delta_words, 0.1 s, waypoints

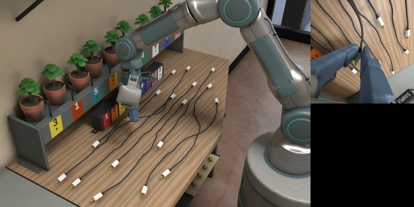R -68 794 1020, 4 97 -24, 14 -24 -96, 11. Base. Camera 886, 0 58 81, 100 -1 0

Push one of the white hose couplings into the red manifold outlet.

R left 18 down 20 away 11 tipnear 2 cw 21 close 10 B501500500
